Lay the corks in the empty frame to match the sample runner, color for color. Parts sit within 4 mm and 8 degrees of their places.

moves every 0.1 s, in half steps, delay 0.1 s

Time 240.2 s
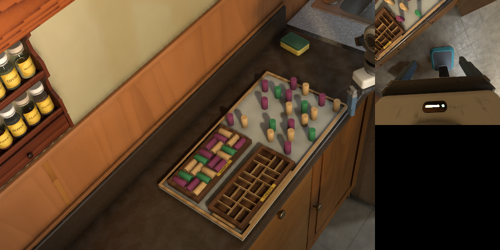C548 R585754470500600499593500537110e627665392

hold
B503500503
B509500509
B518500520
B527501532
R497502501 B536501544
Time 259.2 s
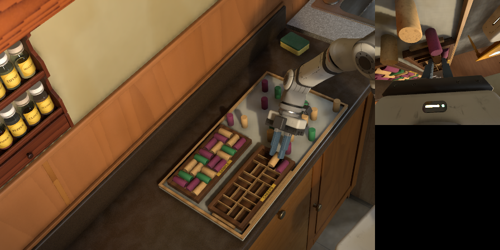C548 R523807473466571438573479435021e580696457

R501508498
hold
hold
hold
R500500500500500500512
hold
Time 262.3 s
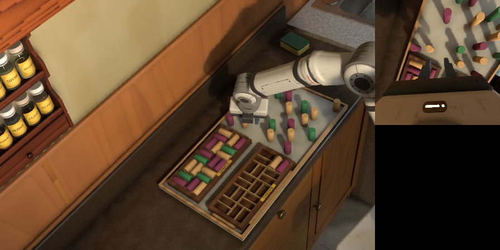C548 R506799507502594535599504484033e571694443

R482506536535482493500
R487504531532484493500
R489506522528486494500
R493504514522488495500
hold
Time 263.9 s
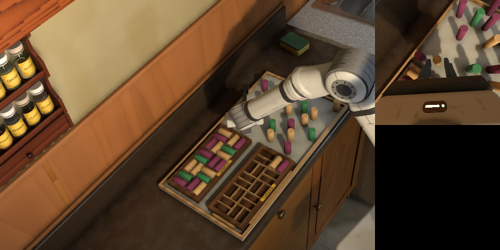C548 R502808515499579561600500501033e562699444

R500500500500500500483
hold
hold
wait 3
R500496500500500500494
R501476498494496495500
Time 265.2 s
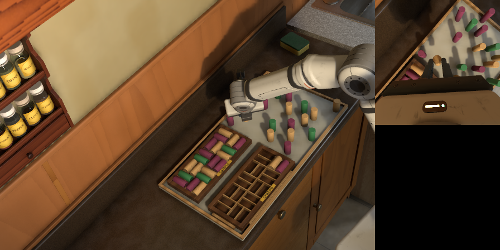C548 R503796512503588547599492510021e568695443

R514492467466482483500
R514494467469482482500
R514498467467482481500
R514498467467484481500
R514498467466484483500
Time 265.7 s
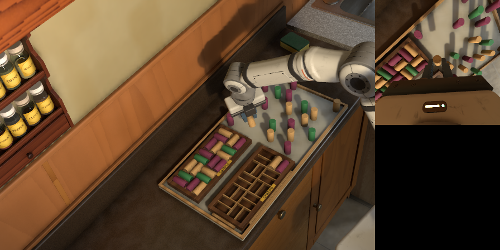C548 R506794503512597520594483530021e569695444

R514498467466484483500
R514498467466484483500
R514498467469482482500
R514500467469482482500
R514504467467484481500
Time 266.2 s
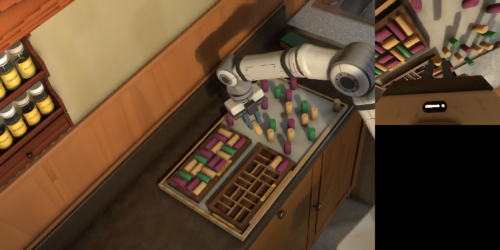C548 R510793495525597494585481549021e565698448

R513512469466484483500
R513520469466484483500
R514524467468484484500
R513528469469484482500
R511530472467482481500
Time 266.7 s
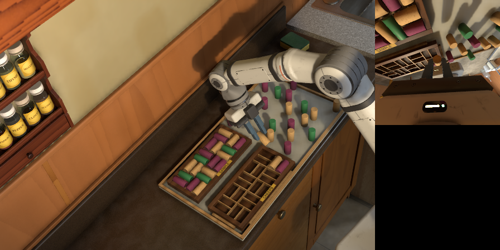C548 R513797486541586471574486565021e558704454

R510528476468482484500
R506522483473486487500
R505514489480490490500
R503508495487494494500
hold
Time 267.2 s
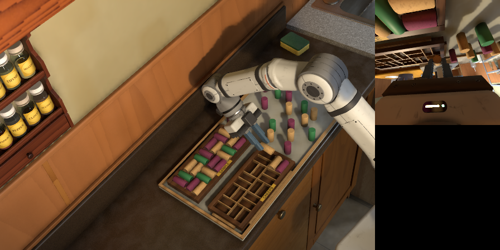C548 R515803482555572459564494576021e549713459

hold
hold
R502518501502500501500
R503536499
R503536499503498499500
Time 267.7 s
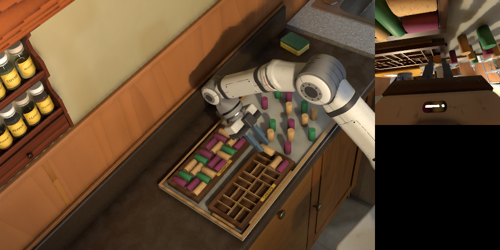C548 R516805482556572458564495577021e548714460

R500520500
R500508500502500501500
hold
R500500500
hold
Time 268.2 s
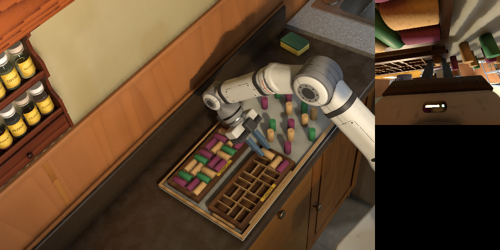C548 R516809482556572460564494577021e547716461

R500500500500500500512
hold
hold
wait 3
R500494500
R502476501505500507500
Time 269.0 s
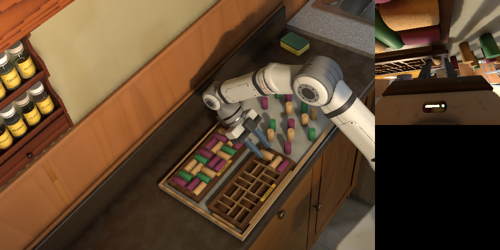C548 R516810482556572459564494577033e547716461

R505456504511500514500
R511442514517498524500
R515444529522498528500
R522462546523498529500
R530484557525500530500
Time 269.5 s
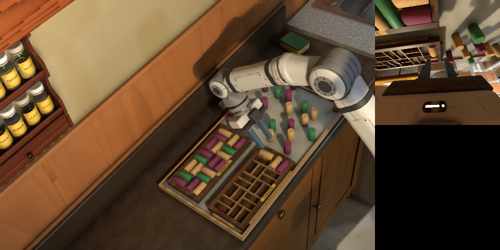C548 R517799485545584468564495577033e557705455

R531498564524500532500
R531500564524498532500
R530500566524498532500
R530502566525498530500
R530502566525498530500
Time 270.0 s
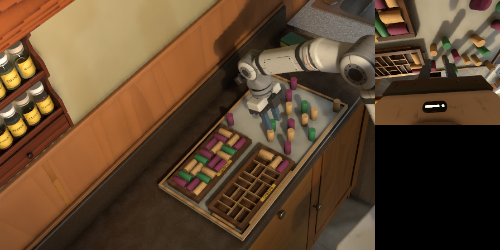C548 R525798501519597488564497576033e573696451

R530502566525498530500
R530502566524500532500
R530502566524500532500
R530502566525498530500
R528504565525498530500
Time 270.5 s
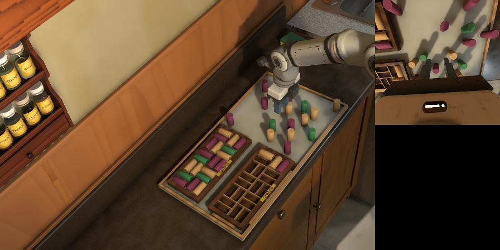C548 R532799518491599510565498576033e585691448

R528504565524498532500
R528504565524500532500
R525504557522500528500
R519504547521498526500
R515506537520498523500
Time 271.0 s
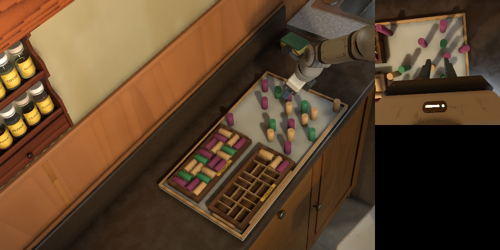C548 R539800534465589529564500577033e592690450

R512504526517500520500
R507502517512500512500
R501500507505500507500
hold
hold
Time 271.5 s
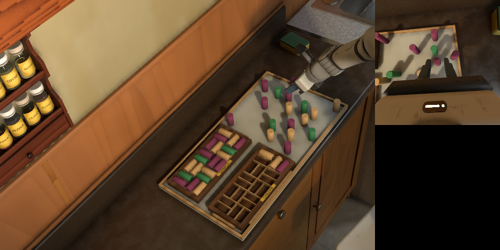C548 R542801540453579539564500577033e594691453

hold
hold
R498522499
R498540499
R497542501501500498500
R497526501
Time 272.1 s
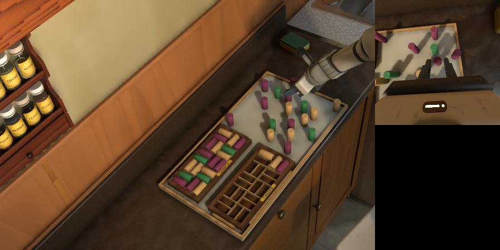C548 R542805540453579539564500577033e593692456

R499512497
hold
R502500501
hold
hold
hold
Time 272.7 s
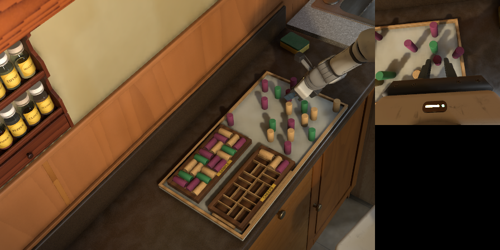C548 R542808540453579540564499577033e592693458

R500500500500500500483
hold
hold
hold
hold
hold
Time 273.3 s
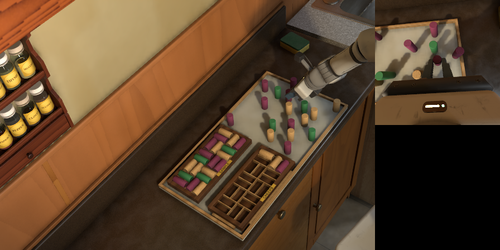C548 R542809540453579540564499577021e592693458

R499488497498500499494
R498470495495500493500
R497454492491500487500
R494452486488502483500
R490456480486504482500
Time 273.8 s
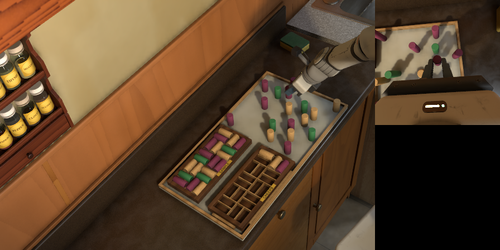C548 R541802539458583536564499577021e593692454

R490460475487504480500
R484470461484504474500
R477482442481504471500
R469490431478506467500
R468494429478506467500
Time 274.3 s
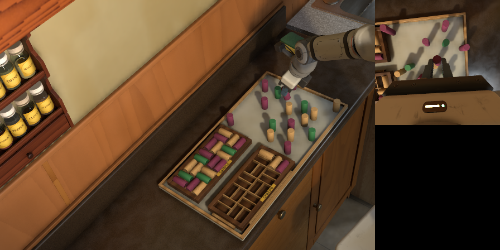C548 R536794529478594525566496575021e591689447

R468498429478506467500
R466498428478506467500
R466498428477506469500
R466498428477504469500
R466500428477504469500
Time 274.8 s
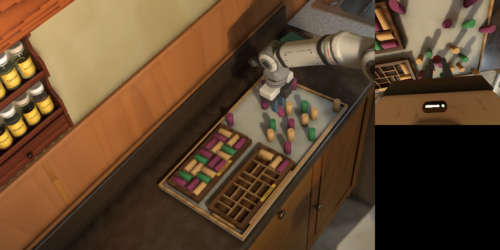C548 R528793510508599506568490573021e582691446

R465504427478504467500
R465512430478506467500
R465518430477506469500
R465524430476506468500
R465528430476504468500
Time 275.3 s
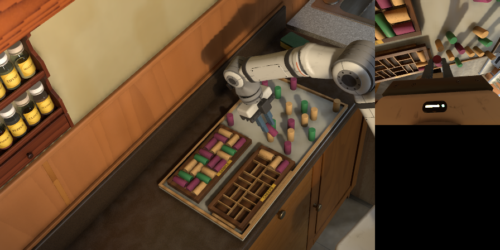C548 R519796492535593487567485573021e567698449

R467532435478504467500
R471532441479506470500
R478524458482506473500
R486516473484504479500
R495508487491502487500
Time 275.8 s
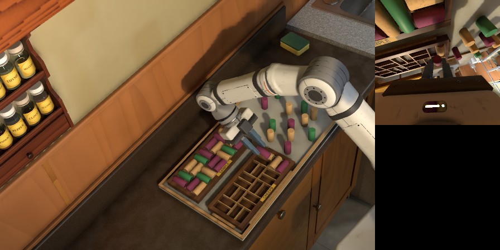C548 R512803478558576470565480573021e549710453

R498504495
hold
hold
R502516501501498503500
R502528501501496503500
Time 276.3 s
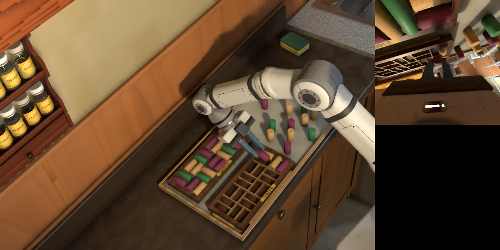C548 R511804477560573468565479573021e546714455

R502528501
R500518500
R500508500
hold
hold
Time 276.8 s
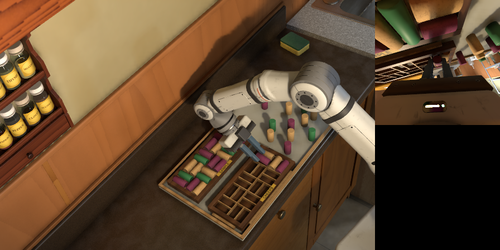C548 R511809477560574469564480574021e544715455

hold
R500500500500500500512
hold
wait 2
R501494498502500501500
R502476501507504504500
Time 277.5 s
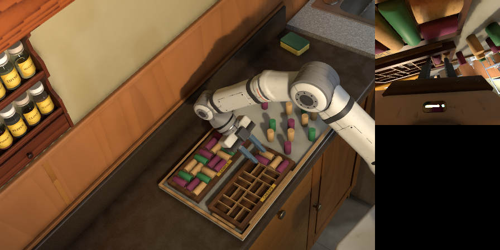C548 R511809477560574469564480574033e544715455

R505456504513506509500
R511446519522510515500
R519448534527512518500
R529466554529514519500
R534486568529514519500
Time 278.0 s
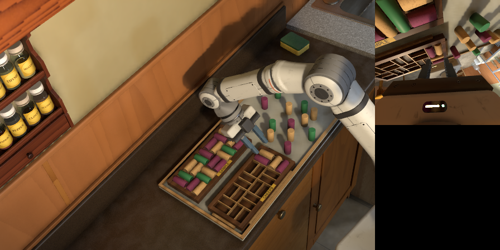C548 R513799480551583476570476567033e553706451

R536500576531516518500
R535502578531514518500
R536502576531514519500
R536502576531514519500
R537502578531514519500
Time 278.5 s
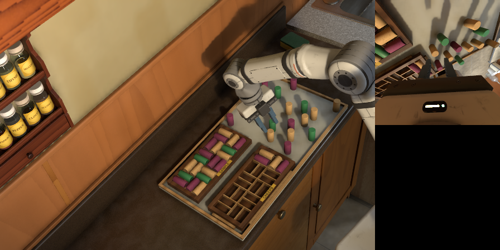C548 R522798499534594494582473550033e566698451

R535500578531514519500
R535502578531514519500
R535502578531514518500
R535502578531514518500
R535500578531514519500
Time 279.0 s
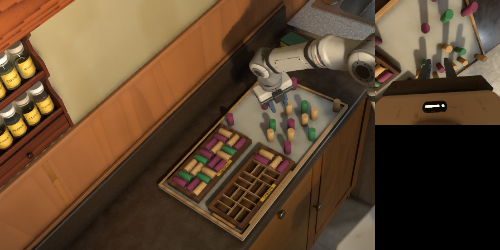C548 R532799519519597516592477532033e576694451

R535500578531514519500
R537502578531514518500
R535504578531514518500
R535504578531514519500
R532504571531514519500
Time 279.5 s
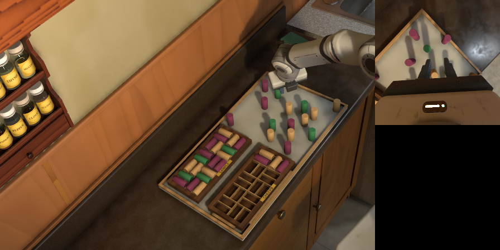C548 R541799539507591541598486514033e582693453

R527506562531514518500
R518506545526512515500
R511504528519508511500
R505502512510504507500
hold
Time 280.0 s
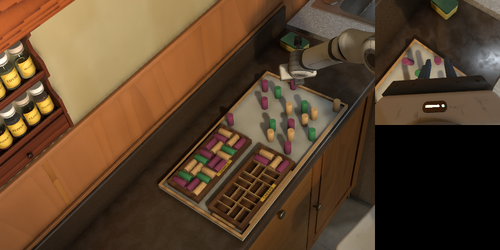C548 R547801553500580560600499502033e584694456

hold
R500498500
R500502500
R497520501
R497540501501502498500
R497540501
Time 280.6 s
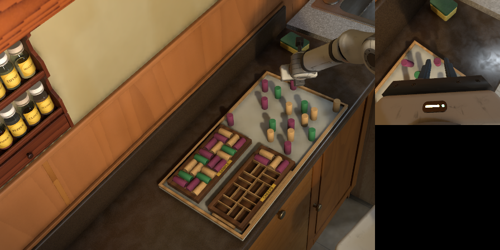C548 R547802553499579562600501501033e584694457

R500526500
R501510498
hold
R500502500
hold
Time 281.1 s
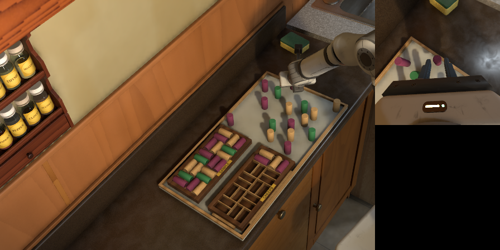C548 R547808553500579562600500500033e582697460

R500500500500500500483
R500498500
hold
hold
hold
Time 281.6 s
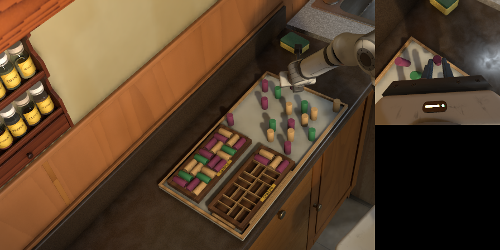C548 R547808553500579562600500500021e582697460

hold
R500496500499500502500
R501476498492502503494
R499452493486506506500
R491438478478510509500
R482440464472512511500
